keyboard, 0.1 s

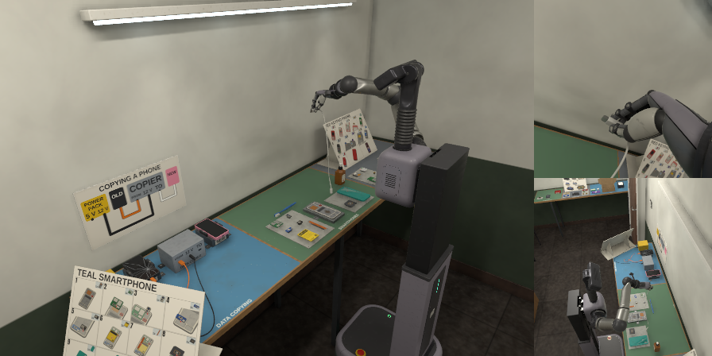R 191 429 1558, -42 89 15, -42 -34 84, 3, tips 12 29 105, 21 43 106, 5 46 105, -8 36 47. Base. Camera 917, -2 44 90, 100 5 0

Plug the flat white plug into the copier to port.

> d1 w1 x3 B 0 4 0.0
